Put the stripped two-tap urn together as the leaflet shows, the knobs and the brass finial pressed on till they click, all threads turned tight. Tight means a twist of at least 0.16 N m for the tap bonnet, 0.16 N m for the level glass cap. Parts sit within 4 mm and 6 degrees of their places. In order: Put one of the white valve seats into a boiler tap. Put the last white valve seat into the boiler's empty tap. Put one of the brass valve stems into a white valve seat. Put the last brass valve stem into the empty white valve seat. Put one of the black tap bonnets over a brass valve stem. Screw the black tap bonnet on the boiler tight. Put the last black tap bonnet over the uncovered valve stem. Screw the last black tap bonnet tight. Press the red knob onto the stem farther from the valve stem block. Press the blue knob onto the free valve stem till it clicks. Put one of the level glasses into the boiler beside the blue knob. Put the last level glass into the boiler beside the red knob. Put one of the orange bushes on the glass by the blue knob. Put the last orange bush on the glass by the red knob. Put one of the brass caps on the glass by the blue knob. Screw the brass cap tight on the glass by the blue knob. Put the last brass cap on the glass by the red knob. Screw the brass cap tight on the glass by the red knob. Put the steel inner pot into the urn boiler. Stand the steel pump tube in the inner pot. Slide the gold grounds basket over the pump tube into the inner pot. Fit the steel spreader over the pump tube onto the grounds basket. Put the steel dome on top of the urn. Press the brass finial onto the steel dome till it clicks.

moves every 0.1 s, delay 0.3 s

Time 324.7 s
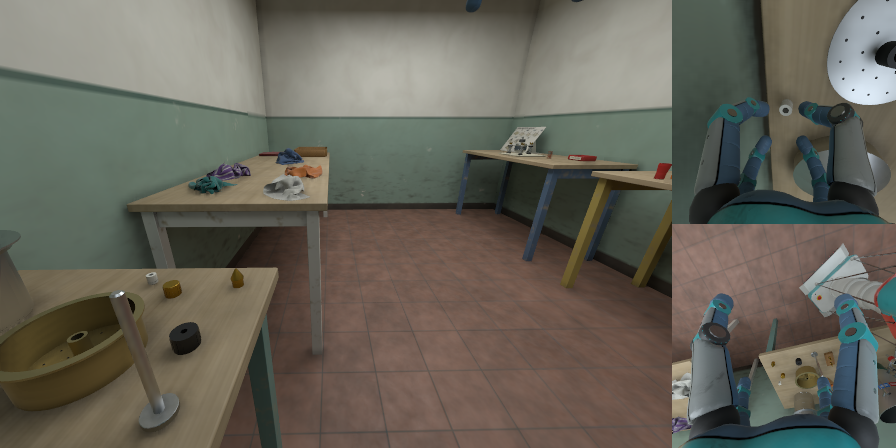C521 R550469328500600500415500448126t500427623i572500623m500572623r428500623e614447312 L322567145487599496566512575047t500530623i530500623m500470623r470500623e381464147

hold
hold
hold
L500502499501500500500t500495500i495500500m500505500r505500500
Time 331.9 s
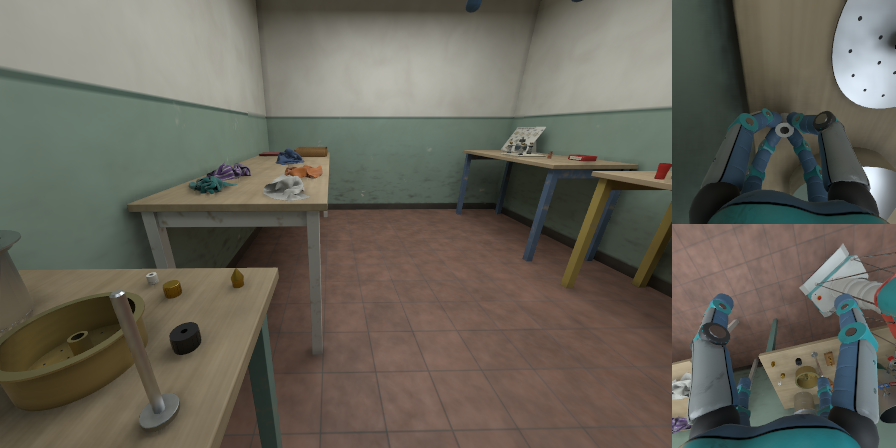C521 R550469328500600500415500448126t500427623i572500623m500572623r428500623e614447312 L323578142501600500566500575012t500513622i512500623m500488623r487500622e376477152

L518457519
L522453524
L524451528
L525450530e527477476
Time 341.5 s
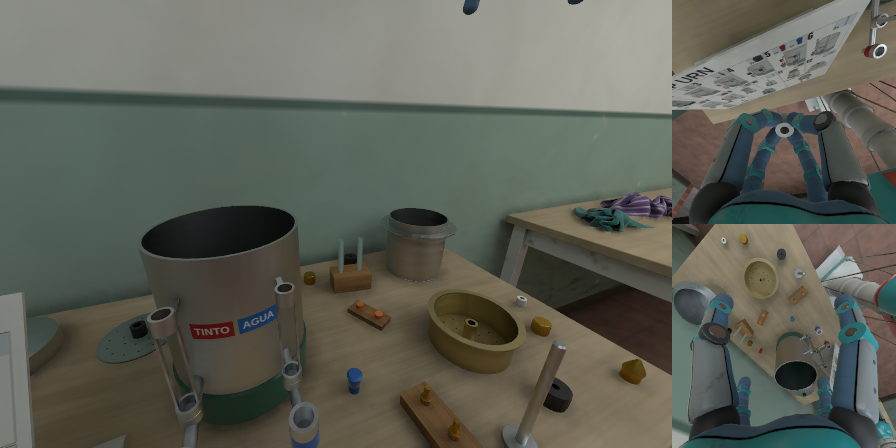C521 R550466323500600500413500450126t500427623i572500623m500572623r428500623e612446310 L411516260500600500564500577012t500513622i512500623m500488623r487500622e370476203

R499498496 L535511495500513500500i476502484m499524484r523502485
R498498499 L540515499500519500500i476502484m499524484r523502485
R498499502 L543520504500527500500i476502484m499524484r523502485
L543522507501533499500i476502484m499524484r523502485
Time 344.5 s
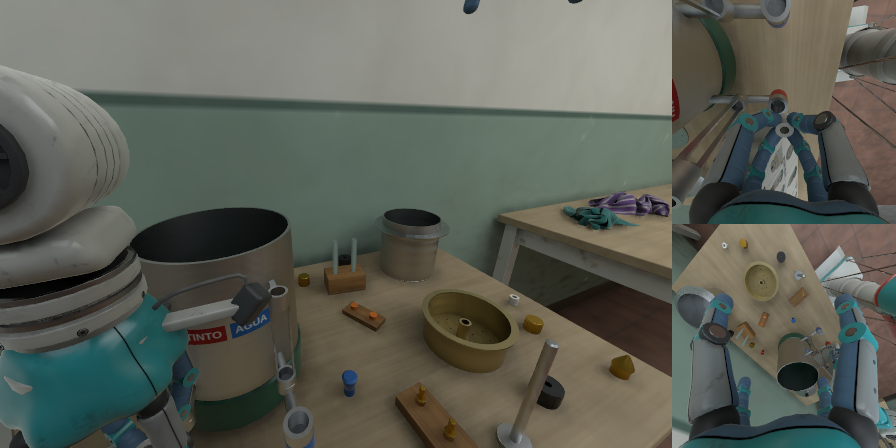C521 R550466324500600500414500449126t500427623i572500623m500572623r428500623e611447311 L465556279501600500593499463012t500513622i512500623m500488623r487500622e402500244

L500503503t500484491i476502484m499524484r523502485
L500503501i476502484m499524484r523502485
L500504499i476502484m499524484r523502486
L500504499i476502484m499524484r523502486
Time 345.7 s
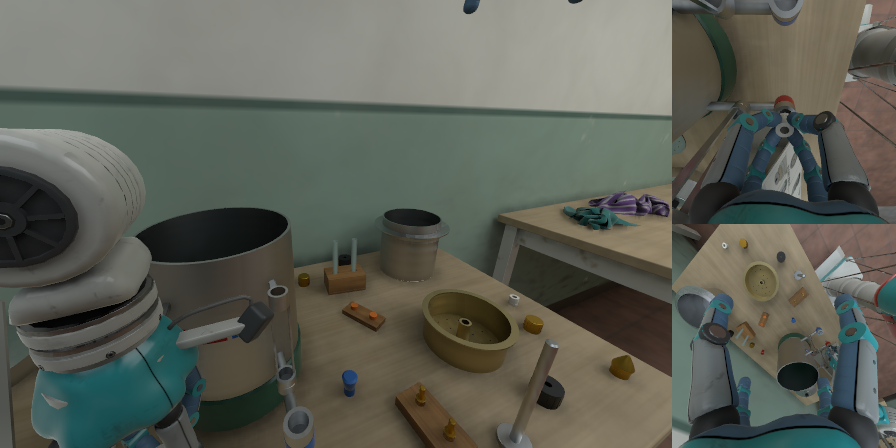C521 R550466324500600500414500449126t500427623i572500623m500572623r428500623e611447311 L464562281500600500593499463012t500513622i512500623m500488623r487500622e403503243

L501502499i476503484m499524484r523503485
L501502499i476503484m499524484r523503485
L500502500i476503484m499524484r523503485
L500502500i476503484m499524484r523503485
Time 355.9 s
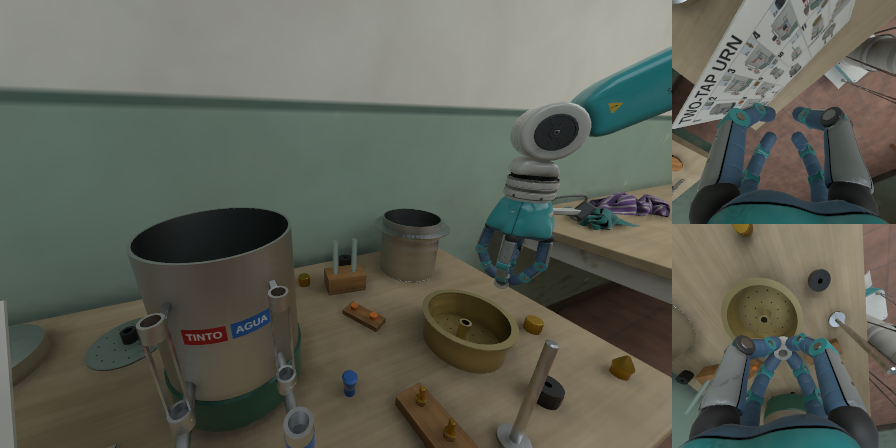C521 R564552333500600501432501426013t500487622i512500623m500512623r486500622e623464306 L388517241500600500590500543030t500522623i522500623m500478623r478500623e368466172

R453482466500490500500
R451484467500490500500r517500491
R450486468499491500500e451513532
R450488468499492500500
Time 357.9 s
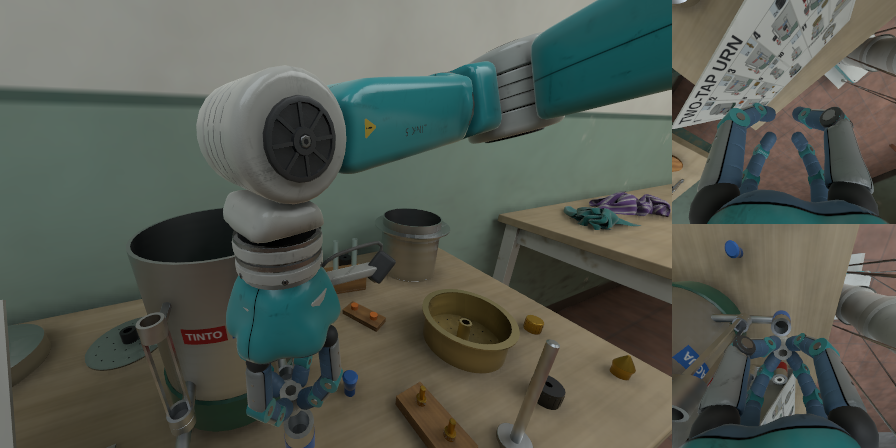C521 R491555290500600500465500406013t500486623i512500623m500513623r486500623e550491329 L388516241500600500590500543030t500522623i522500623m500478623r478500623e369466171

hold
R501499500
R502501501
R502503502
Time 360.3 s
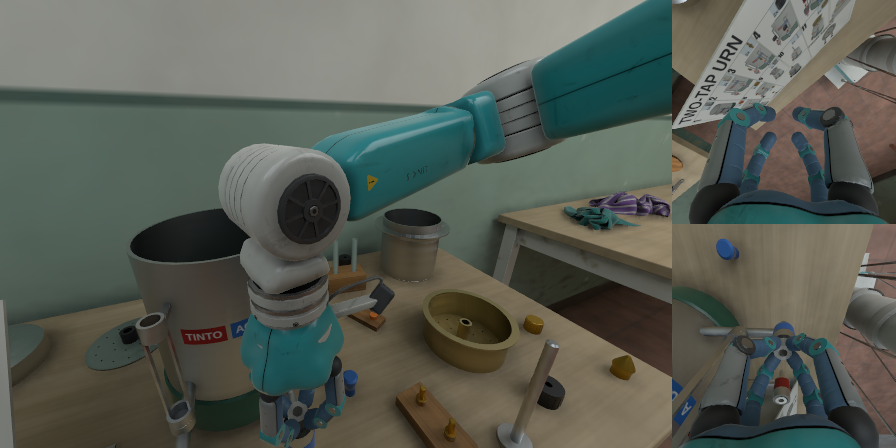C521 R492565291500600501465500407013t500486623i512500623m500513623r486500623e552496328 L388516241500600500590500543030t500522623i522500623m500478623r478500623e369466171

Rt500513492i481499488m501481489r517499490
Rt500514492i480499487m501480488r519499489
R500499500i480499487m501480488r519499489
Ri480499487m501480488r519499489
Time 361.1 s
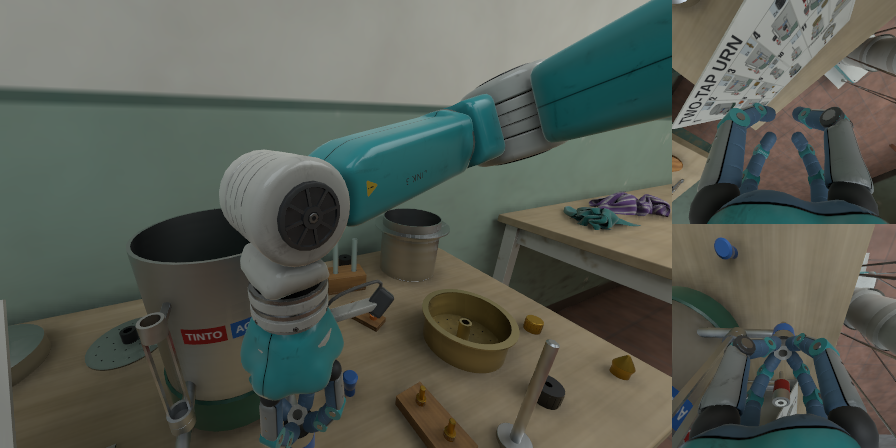C521 R492566291500600500465500407013t500487623i512500623m500513623r486500623e552497328 L388516241500600500590500543030t500522623i522500623m500478623r478500623e369466171

Rt500499500i499500500m500499500r501500500
Rt500499500i501500500m500501500r499500500
Rt500498500i502500500m500503500r498500500
Rt500497500i503500500m500504500r497500500
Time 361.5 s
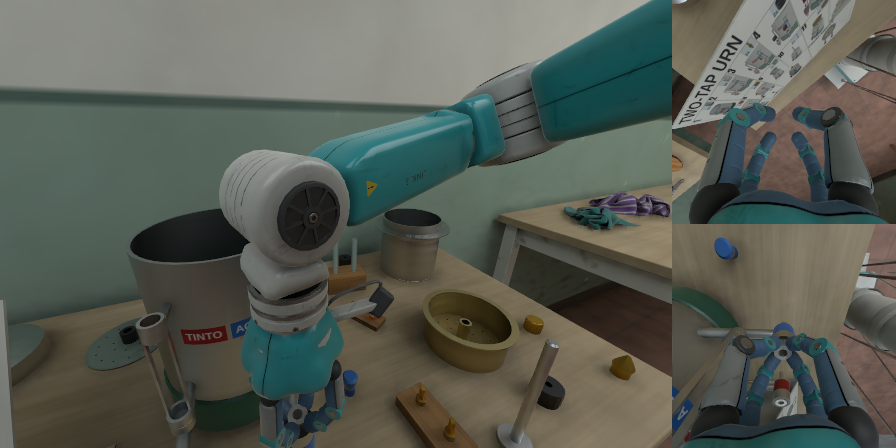C521 R492566291500600501465500407014t500486623i512500623m500513623r485500623e552497328 L388516241500600500590500543030t500522623i522500623m500478623r478500623e369466171

Rt500494500i509500500m500508500r494500500
Ri510500500m500509500
Ri509500500m500506500r497500500
Ri503500500m500502500
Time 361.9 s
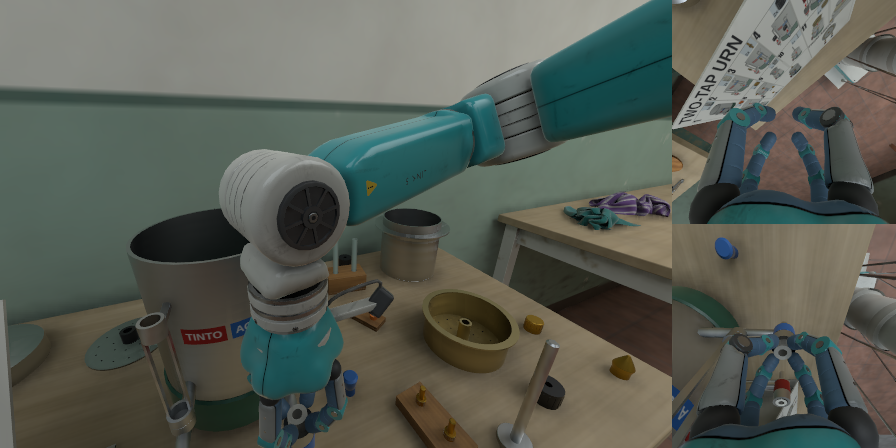C521 R492565291500600501465500407020t500483623i515500623m500516623r482500623e552497328 L388516241500600500590500543030t500522623i522500623m500478623r478500623e369466171

hold
Ri499500500
Ri499500500
hold
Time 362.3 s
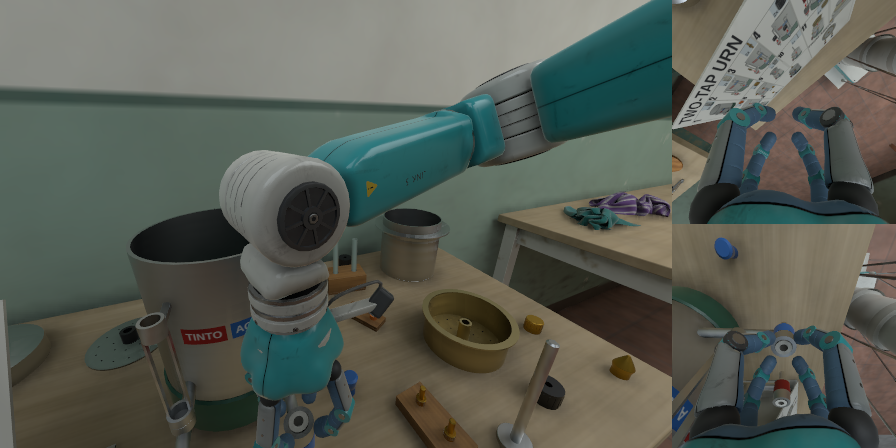C521 R492566291500600501465500407031t500478623i523500623m500523623r478500623e552497328 L388516241500600500590500543030t500522623i522500623m500478623r478500623e369466171

hold
R501494499t500492500i508500500m500508500r492500500
R501488499
R503484500r493500500
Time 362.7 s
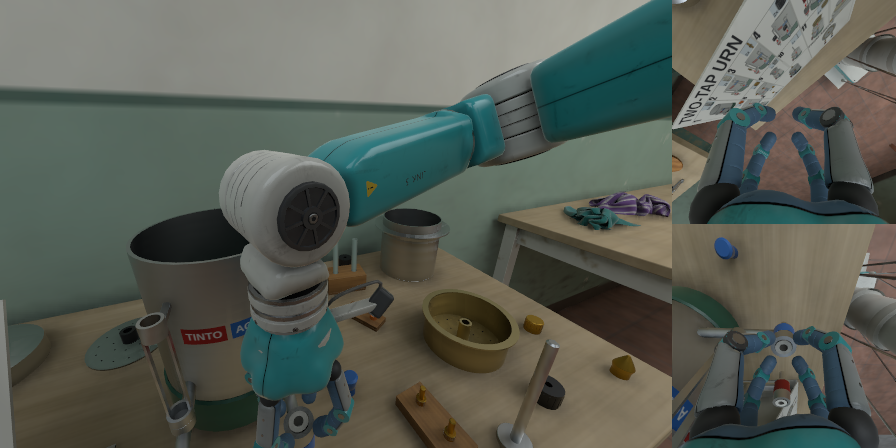C521 R492566291500600501465500407031t500478623i522500623m500522623r478500623e552497328 L388516241500600500590500543030t500522623i522500623m500478623r478500623e369466171

R507483501i503500500m500503500
R517489504
R528497508
R540504514500499500500
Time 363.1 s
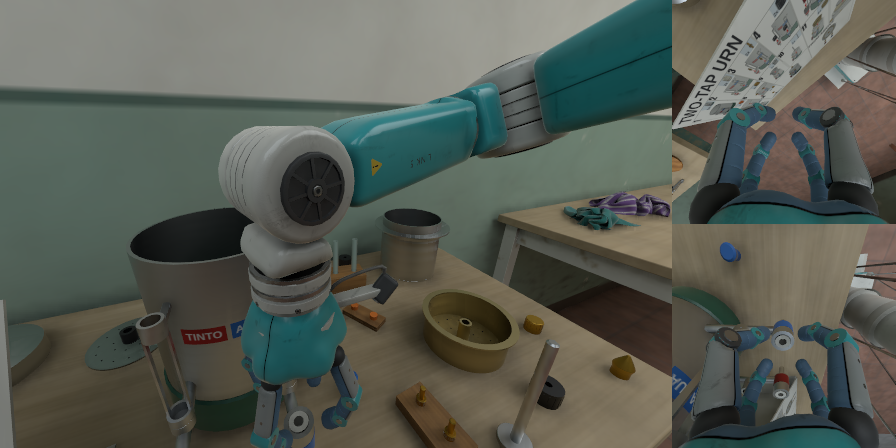C521 R494560291500600501464500407046t500470623i530500623m500530623r471500623e553494329 L388516241500600500590500543030t500522623i522500623m500478623r478500623e369466171

R547509519
R551513525500498500500e558491496
R549515527e556486493
R543517527499498500500
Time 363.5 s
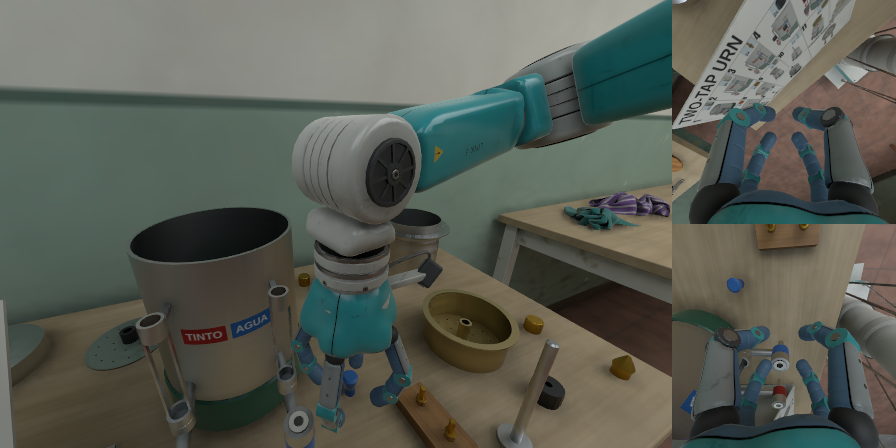C521 R507561296500600501465500406047t500470623i530500623m500530623r470500623e565492331 L388516241500600500590500543030t500522623i522500623m500478623r478500623e369466171

R535517525
R525517520
R516516514
R507513507
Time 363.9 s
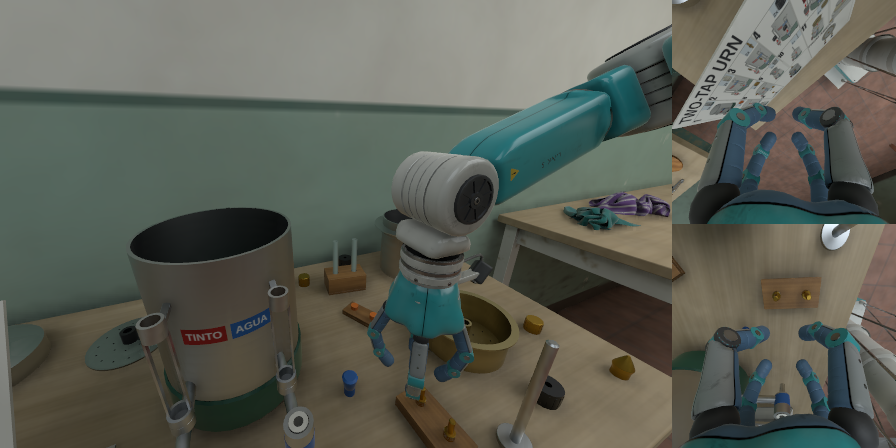C521 R527568308499600500468499405047t500470623i530500623m500530623r470500623e589487328 L388516241500600500590500543030t500522623i522500623m500478623r478500623e368466171

R502509501
R500504499
hold
hold
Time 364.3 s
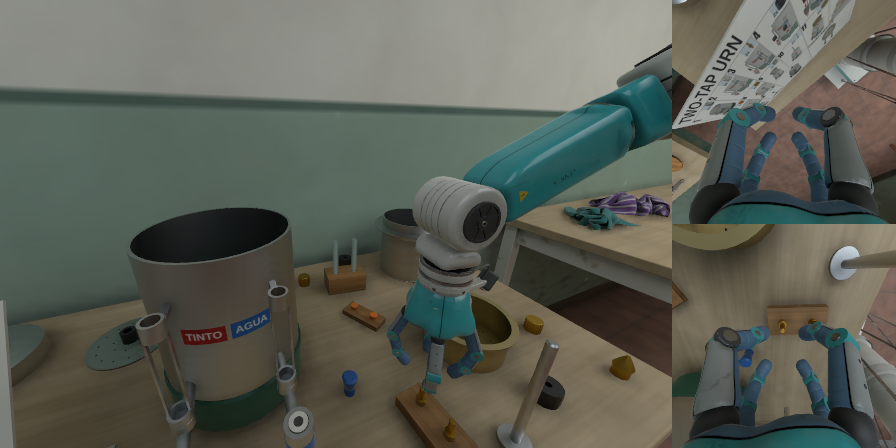C521 R533575313500600500468499405047t500470623i530500623m500530623r470500623e596488325 L388516241500600500590500543030t500522623i522500623m500478623r478500623e368466171

hold
hold
R500502500501500500500t500505500i495500500m500495500r505500500
R500507500
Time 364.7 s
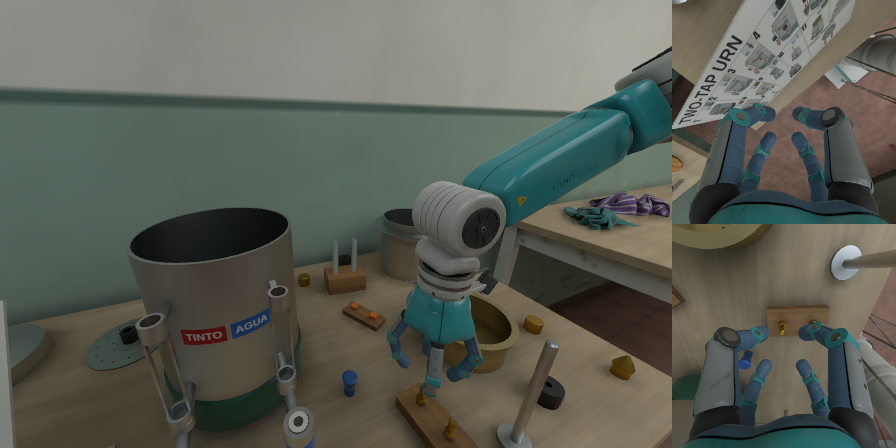C521 R533576313500600500468500405047t500470623i530500623m500530623r470500623e596489325 L388516241500600500590500543030t500522623i522500623m500478623r478500623e369466171

R500514501t500505500i495500500m500495500r505500500
R499519502t500505500i495500500m500495500r505500500
R499521501t500505500i495500500m500495500r505500500
R500521501t500505500i495500500m500495500r505500500e493511500
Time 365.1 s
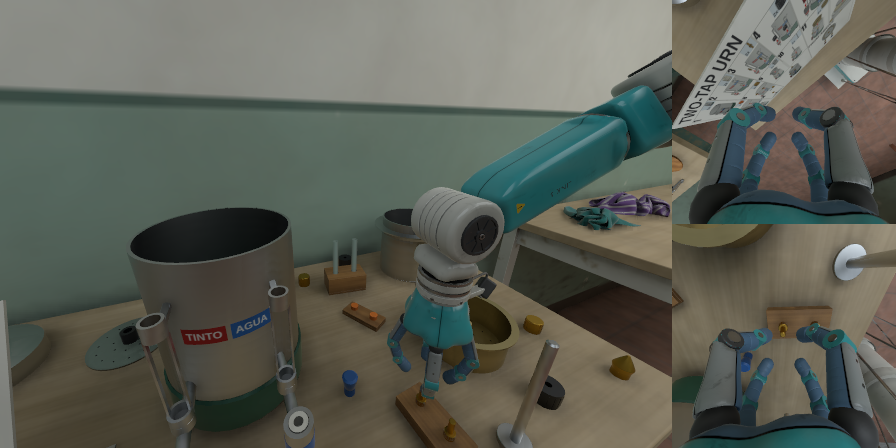C521 R533578313500600500468500405039t500474623i526500623m500526623r474500623e596490325 L388516241500600500590500543030t500522623i522500623m500478623r478500623e369466171

R500518500t500505500i495500500m500494500r506500500
R500513500t500505500i495500500m500494500r506500500
R501509499t500505500i495500500m500494500r506500500
R501504499t500505500i495500500m500494500r506500500
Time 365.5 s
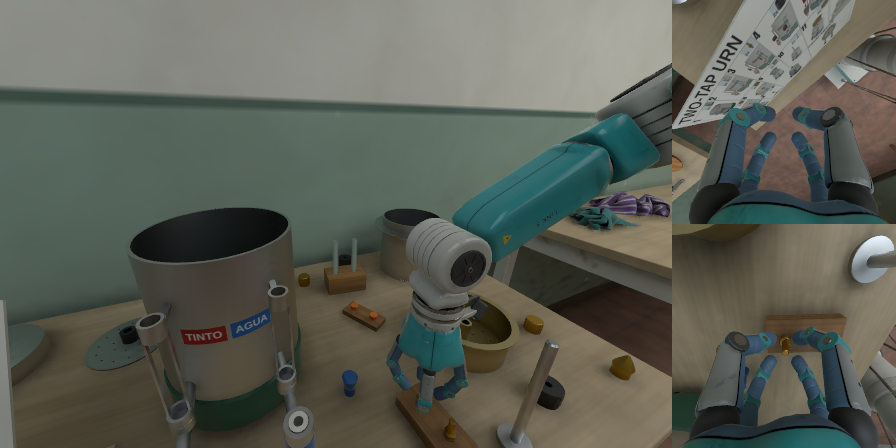C521 R533588314500600500468500405027t500480623i521500623m500521623r479500623e593496325 L388516241500600500590500543030t500522623i522500623m500478623r478500623e368466171

R500501500t500505500i495500500m500494500r506500500
R500500500t500505500i494500500m500494500r506500500
Rt500505500i494500500r506500500
Rt500500499i499500500m500499499
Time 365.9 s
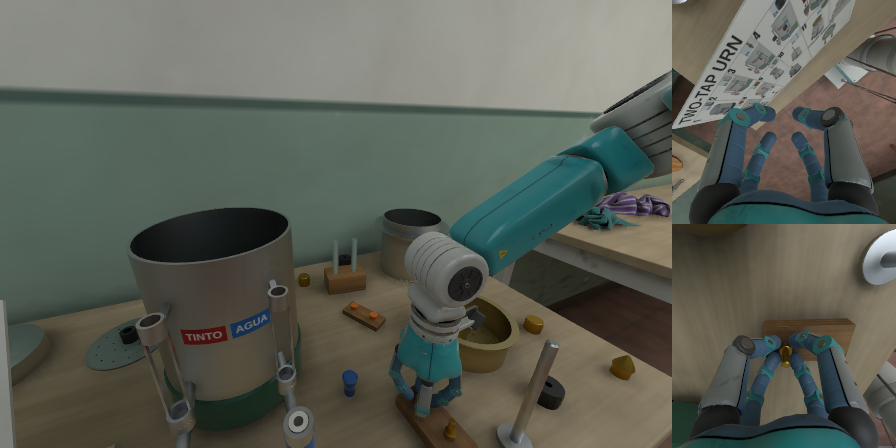C521 R533592314500600500468500405015t500487623i516500623m500514624r486500624e592498324 L388516241500600500590500543030t500522623i522500623m500478623r478500623e368466171

Rt500512493i483500489m500481489r517500489
Rt500522484i469500475m500467474r531500474
Rt500529477i461500463m500460462r538500461
Ri462500465m500461463r537500464
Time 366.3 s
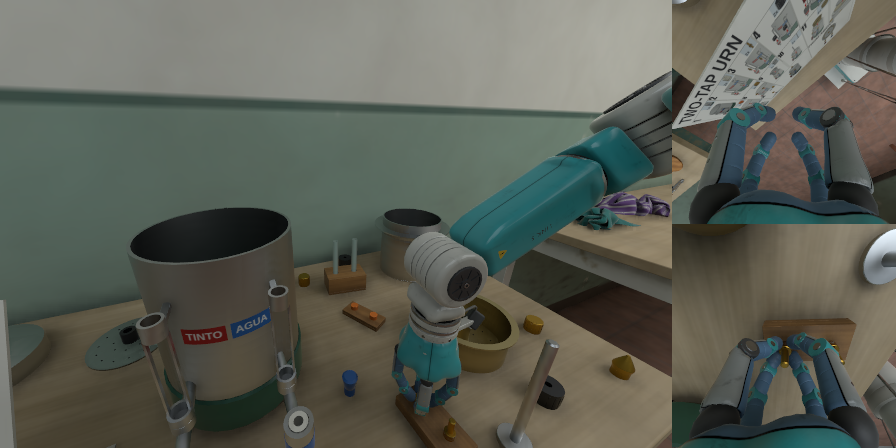C521 R533592314500600500468500405011t500488624i514500624m500513624r489500625e592499324 L388516241500600500590500543030t500522623i522500623m500478623r478500623e369466172

Rt500527479
Rm500462464
hold
hold
R500494499
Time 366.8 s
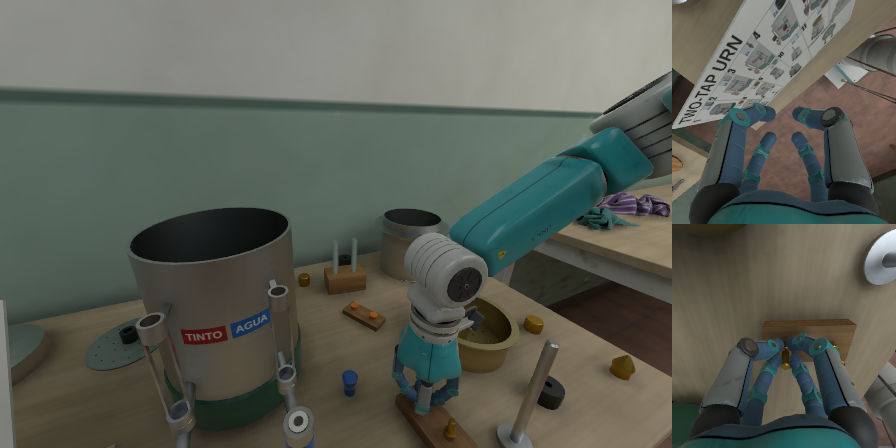C521 R533592314500600500468500405007t500490622i512500623m500511623r491500623e592499324 L388516241500600500590500543030t500522623i522500623m500478623r478500623e369466171

R500489499
R501482499
R500475497
R497470490
R494466483
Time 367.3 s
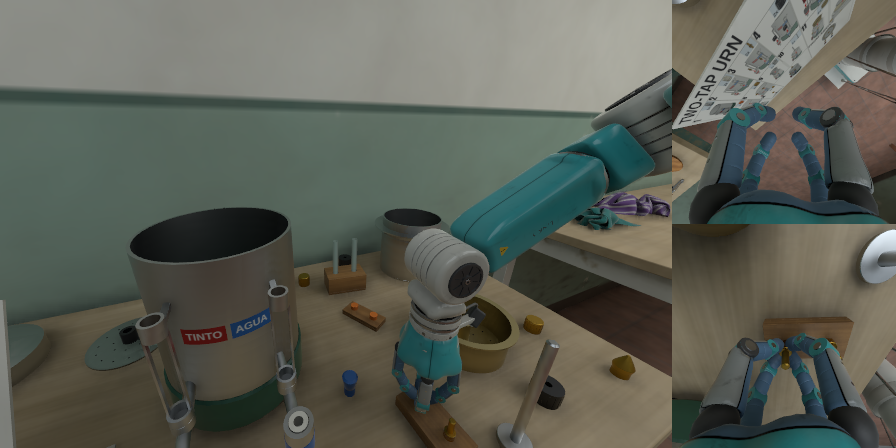C521 R532590314500600500468500405007t500490622i512500623m500511623r491500623e593498324 L388516241500600500590500543030t500522623i522500623m500478623r478500623e369466171

R488465477500501499500e490488507
R483465475500502499500
R477467476500502499500
R473469477499502500500
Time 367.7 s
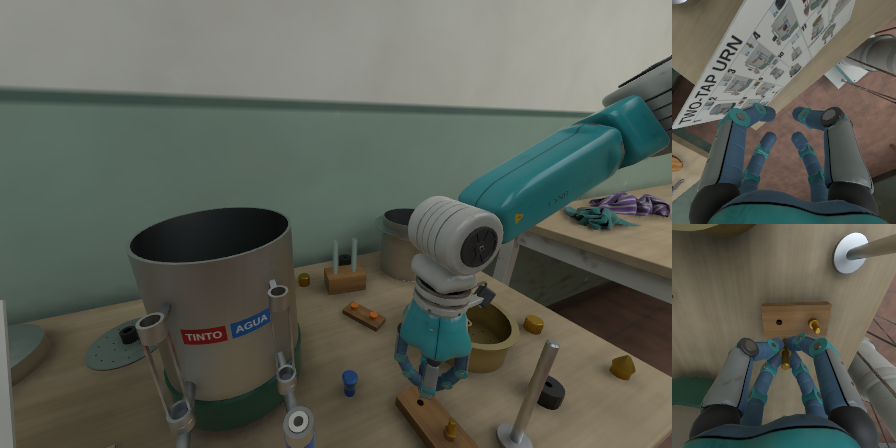C521 R531577310500600501468500405007t500490622i512500623m500511623r491500623e594492325 L388516241500600500590500543030t500522623i522500623m500478623r478500623e368466171

R469472478499503500500
R466476481500503500500e457499507
R462479483500502500500e452497505
R460482486500502500500
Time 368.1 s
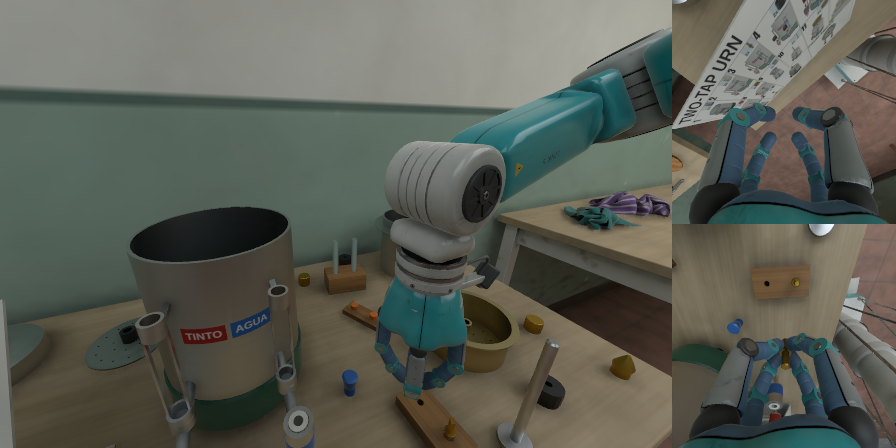C521 R521563299500600500465500406007t500490622i512500623m500511623r491500623e584489329 L388516241500600500590500543030t500522623i522500623m500478623r478500623e368466171

R463487489
R468492492
R475498495
R482503497500501500500
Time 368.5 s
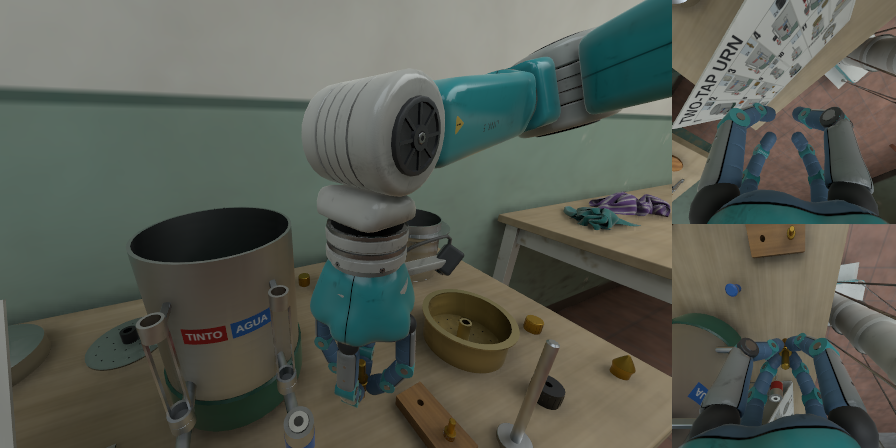C521 R505554292500600500461501408007t500490622i512500623m500511623r491500623e564489331 L388516241500600500590500543030t500522623i522500623m500478623r478500623e369466171

R491506499
R498506499
R501503499
hold
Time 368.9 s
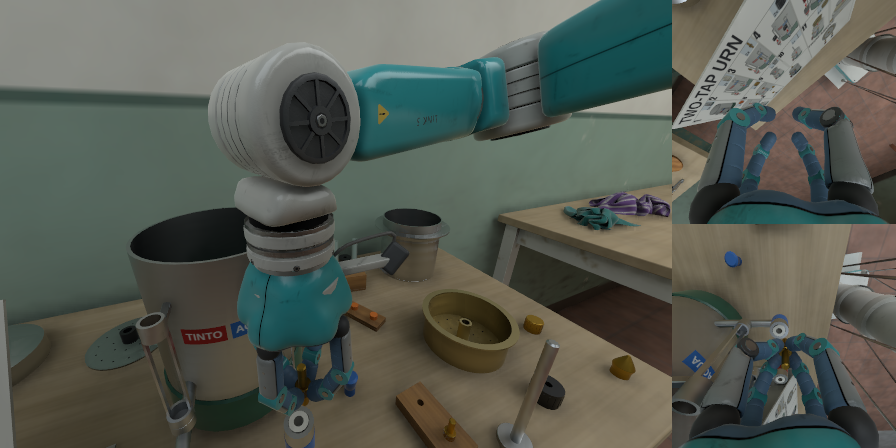C521 R493553290501600500460500408007t500490622i512500623m500511623r491500623e552490330 L388516241500600500590500543030t500522623i522500623m500478623r478500623e369466171

hold
hold
hold
R500500500
R500502502
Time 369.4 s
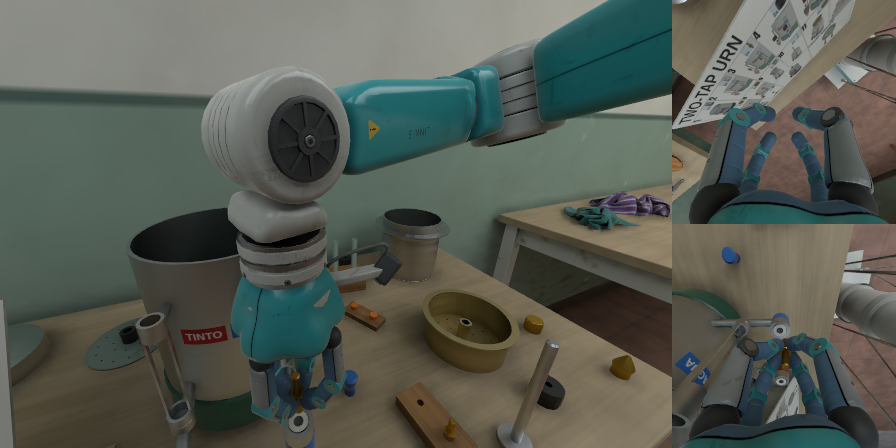C521 R492555290501600500460500408007t500490622i512500623m500511623r491500623e551492329 L388516241500600500590500543030t500522623i522500623m500478623r478500623e369466171

R499503503
R499503503
R499503502
R499503501
R500503500
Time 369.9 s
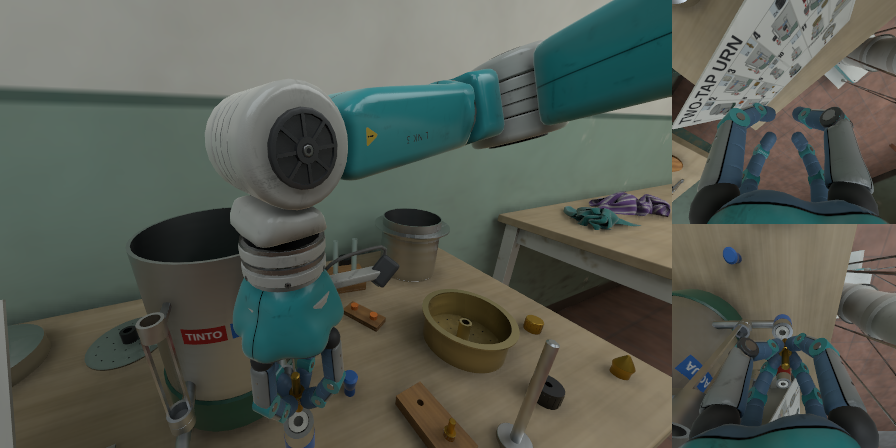C521 R492557291501600500460500408007t500490622i512500623m500511623r491500623e551492329 L388516241500600500590500543030t500522623i522500623m500478623r478500623e369466171

R500504500
R500505500
R501504499
R501504499
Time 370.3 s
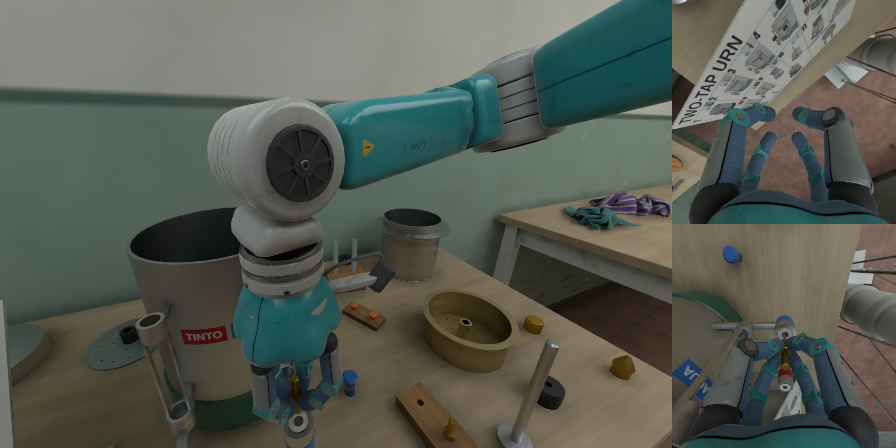C521 R492559292501600500460501408007t500490622i512500623m500511623r491500623e552493329 L388516241500600500590500543030t500522623i522500623m500478623r478500623e369466171

R500504500
R500503500
R501502499
R501502499m501462463
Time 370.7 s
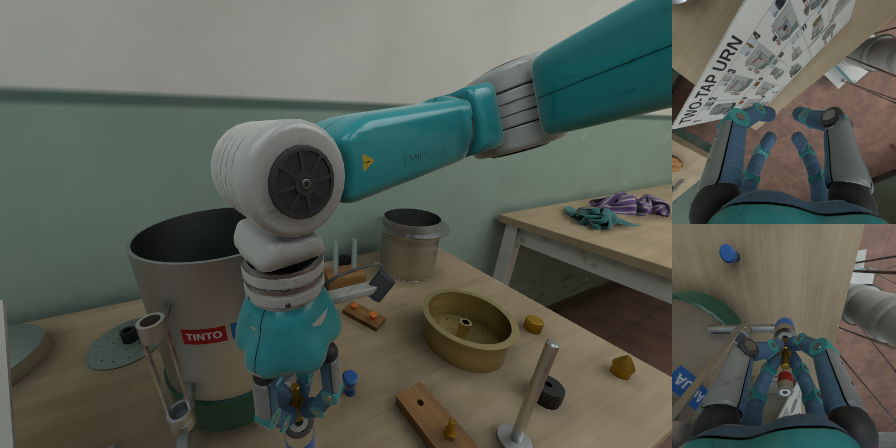C521 R492561292501600500460500408007t500490622i512500623m500511623r491500623e552495329 L388516241500600500590500543030t500522623i522500623m500478623r478500623e369466171

R500502499m501462463
R500502500m501462464
R500502500m501462464
R501502499m501462464
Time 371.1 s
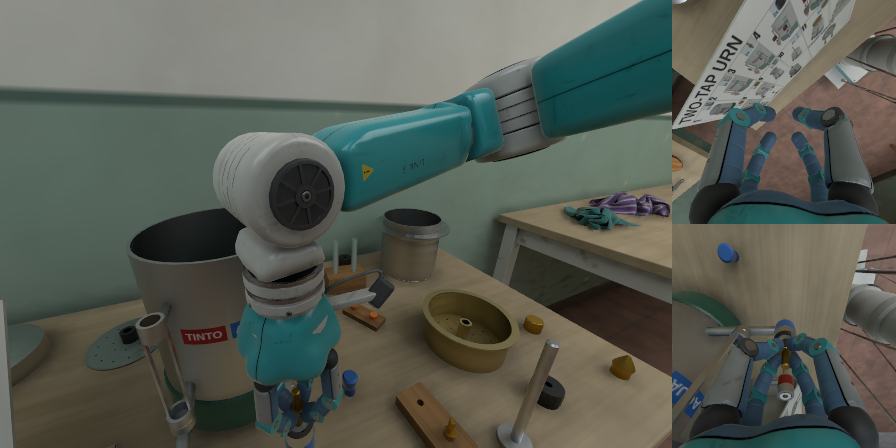C521 R492563292501600500460501408007t500490622i512500623m500511623r491500623e552496328 L388516241500600500590500543030t500522623i522500623m500478623r478500623e369466171

R501502499m501462464
R500502499m501462464
R500502500m501462464
R500502500m501462464
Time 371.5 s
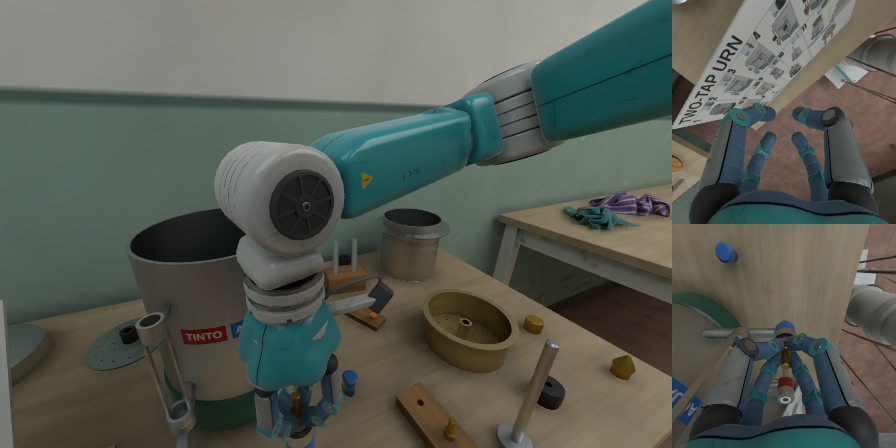C521 R492564292501600500460501408007t500490622i512500623m500511623r491500623e552497328 L388516241500600500590500543030t500522623i522500623m500478623r478500623e369466171

Rm501462464
R501499499t501526479m501462464
Rt501526479m501462464
Rm502462464
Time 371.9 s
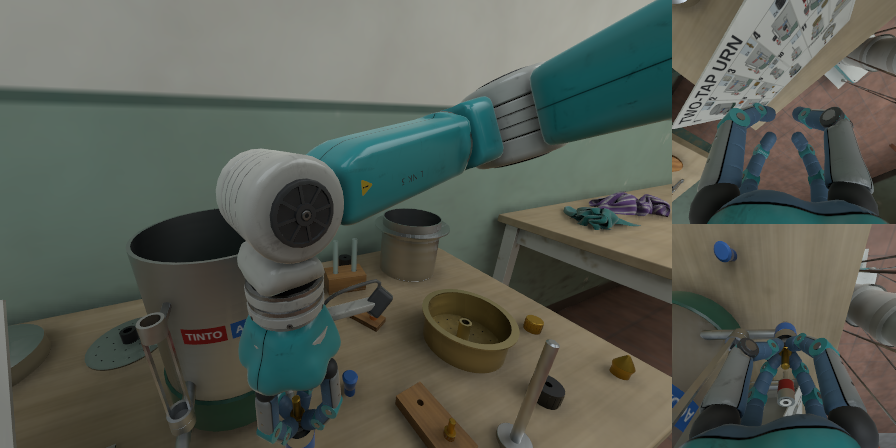C521 R492565292500600500460500408007t500490622i512500623m500511623r491500623e552498328 L388516241500600500590500543030t500522623i522500623m500478623r478500623e369466171

Rm502462464
Rt501526480m502462464
R500499500t501526480m502462464
Rt501526480m502462464
Rt500518488i472500480m501472479r527500479
